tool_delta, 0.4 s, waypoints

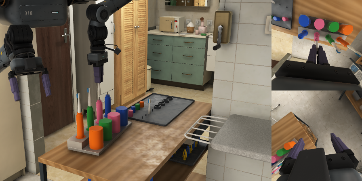R -338 325 1016, 25 89 -38, -80 -3 -60, 94. L -161 369 1381, 0 100 0, -37 0 -93, 10. Camera 619, 0 29 96, 100 -1 0

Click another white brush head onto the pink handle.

R500500500 L500500513500500500490
